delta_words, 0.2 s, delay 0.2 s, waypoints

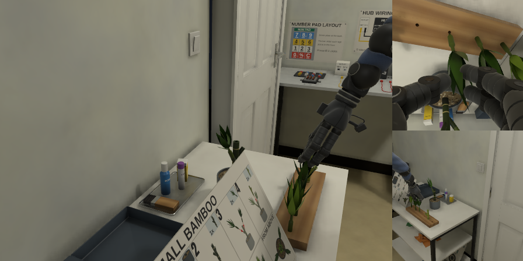R 313 434 836, -46 89 -4, -21 -15 -96, 13, tips 0 -20 176, 15 12 177, -15 19 178. Base. Camera 613, 0 39 92, 100 1 0

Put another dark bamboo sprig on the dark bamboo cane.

R right 1 up 14 tipaway 0 close 13t500528486i500479489m500475490 B500500500
